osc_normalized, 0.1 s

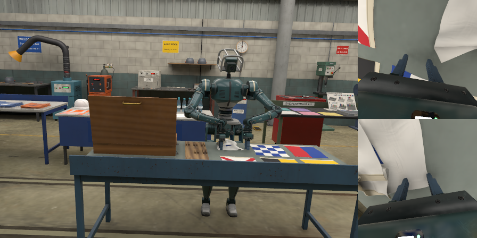R 399 -91 4, -1 0 -100, 100 0 -1, 48. L 448 111 21, 20 -1 -98, -98 -3 -20, 48. Base. Camera 2496 -443 663, -98 0 -20, -1 100 3

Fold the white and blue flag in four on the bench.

[0.000, 0.000, 0.000, 0.000, 0.000, 0.000, 0.14, -0.024, -0.013, 0.036, -0.010, 0.028, 0.051, 0.13, 0.000, 0.000, 0.000]
